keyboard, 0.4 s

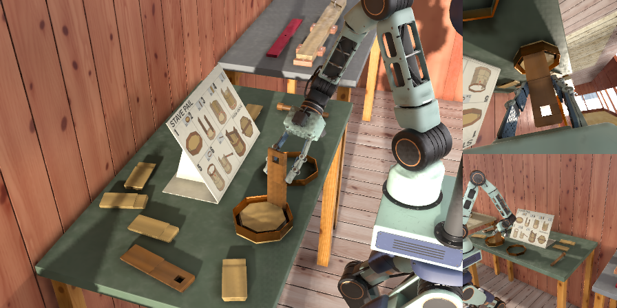R 108 907 1226, -48 61 -63, 80 1 -60, 57. Base. Camera 1856, -2 57 82, 100 3 0

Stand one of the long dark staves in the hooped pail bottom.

> f10 x10
